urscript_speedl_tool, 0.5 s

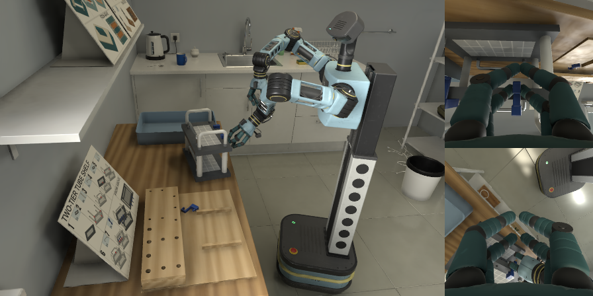R 193 598 1538, 0 100 0, 86 0 -51, 4, tips 19 -12 130, 19 8 128, -19 10 129, -19 -10 129. L 62 723 1332, -69 69 -22, 32 1 -95, 0, tips 19 8 130, 19 -5 130, -19 -12 131, -19 6 131. Base. Camera 859, 1 49 87, 100 -2 0

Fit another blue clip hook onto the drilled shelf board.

speedl(in_tool([0.000, 0.000, 0.000, 0.00, 0.00, 0.00]), a=5) # right
rq_move(244) # right
set_thumb([0.000, -0.003, 0.000]) # right
set_index([0.000, 0.000, -0.001]) # right
set_middle([0.000, 0.001, -0.001]) # right
set_ring([0.000, -0.001, 0.000]) # right
speedl(in_tool([0.000, 0.000, 0.000, 0.00, 0.00, 0.00]), a=5) # left
rq_move(255) # left
set_thumb([0.000, 0.000, 0.000]) # left
set_index([0.000, 0.000, 0.000]) # left
set_middle([0.000, 0.000, 0.000]) # left
set_ring([0.000, 0.000, 0.000]) # left
set_base([0.000, 0.000, 0.000])
